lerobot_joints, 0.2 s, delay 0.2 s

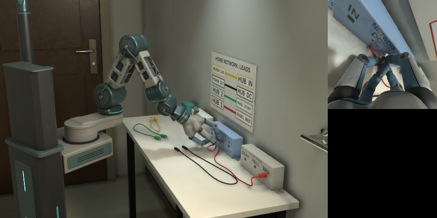R joints 3 78 24 133 -25 -22 43, 431 -436 48, 50 -60 -63, -62 -75 22, 10, tips 0 -14 157, 22 0 158, 0 14 162, 12 0 137. Torso joints 539. Base. Camera -942 -1349 666, 72 63 -28, 66 -75 0
{"j1.pos": 3.2, "j2.pos": 77.8, "j3.pos": 23.8, "j4.pos": 133.3, "j5.pos": -25.4, "j6.pos": -21.6, "j7.pos": 43.0, "grip.pos": 6, "thumb_x.pos": 0.0, "thumb_y.pos": -14.2, "thumb_z.pos": 156.6, "index_x.pos": 21.7, "index_y.pos": 0.0, "index_z.pos": 157.6, "middle_x.pos": 0.0, "middle_y.pos": 14.4, "middle_z.pos": 161.7, "ring_x.pos": 11.6, "ring_y.pos": 0.0, "ring_z.pos": 137.3, "t1.pos": 539.1, "forward.pos": 0.0, "left.pos": 0.0, "turn_left.pos": 0.0}

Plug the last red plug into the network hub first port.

{"j1.pos": 3.0, "j2.pos": 78.0, "j3.pos": 25.0, "j4.pos": 133.3, "j5.pos": -26.8, "j6.pos": -24.2, "j7.pos": 42.2, "grip.pos": 0, "thumb_x.pos": 0.0, "thumb_y.pos": -19.6, "thumb_z.pos": 159.8, "index_x.pos": 22.7, "index_y.pos": 0.0, "index_z.pos": 157.6, "middle_x.pos": 0.0, "middle_y.pos": 1.3, "middle_z.pos": 155.5, "ring_x.pos": 11.7, "ring_y.pos": 0.0, "ring_z.pos": 137.5, "t1.pos": 539.1, "forward.pos": 0.0, "left.pos": 0.0, "turn_left.pos": 0.0}
